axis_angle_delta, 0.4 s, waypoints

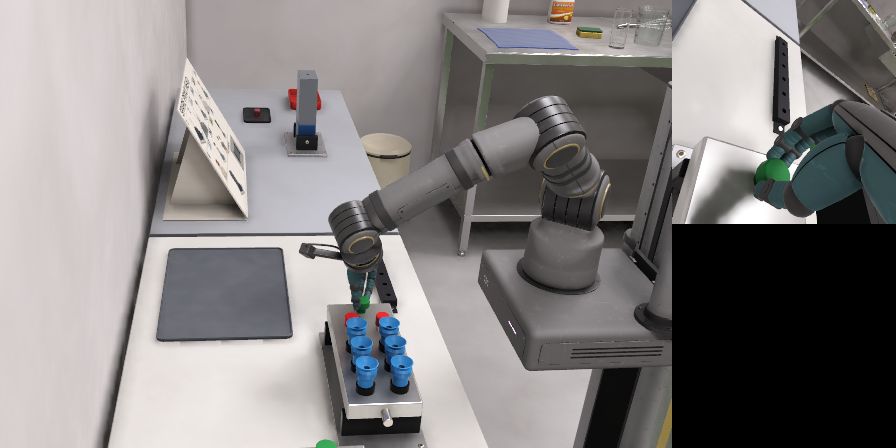R 434 57 100, 0 0 -100, -47 -88 0, 18, tips 13 22 104, 20 51 104, 7 54 105. Base. Camera 653 1179 812, -13 -88 -45, -99 12 5

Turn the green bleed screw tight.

position: -0.1 -0.1 -0.2; rotation: -0.01 0.01 -1.00 16.1; gripper: 0.3; thumb: 0.1 3.2 -1.4; index: -0.2 -1.2 -0.5; middle: -0.1 -1.4 -0.6
base: 0.0 0.0 0.0
